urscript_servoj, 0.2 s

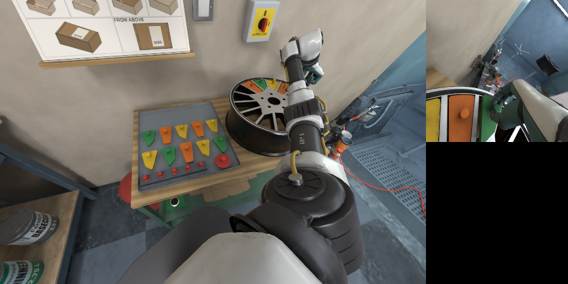R joints 50 65 48 7 -94 64, 303 -825 999, 0 0 -100, -35 -93 0, 9, tips 15 34 124, 24 58 125, 6 59 125, -10 40 62, -20 38 55. Torso joints 281. Base. Head -40 49. Camera 93 -57 1371, 44 -42 -80, -63 -77 5
servoj([0.8717, 1.1288, 0.8323, 0.1304, -1.6375, 1.1126])
rq_move(231)
set_thumb([0.015, 0.034, 0.124])
set_index([0.024, 0.058, 0.125])
set_middle([0.006, 0.059, 0.125])
set_ring([-0.010, 0.040, 0.062])
set_little([-0.020, 0.038, 0.055])
set_torso([0.281])
set_base([0.000, 0.000, 0.0000])
set_head([-0.6905, 0.8508])

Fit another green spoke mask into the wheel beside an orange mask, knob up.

servoj([0.8141, 1.1512, 0.8727, 0.1966, -1.6361, 1.1321])
rq_move(255)
set_thumb([0.016, 0.045, 0.121])
set_index([0.023, 0.053, 0.123])
set_middle([0.006, 0.053, 0.123])
set_base([0.000, 0.000, 0.0001])
set_head([-0.6893, 0.8507])
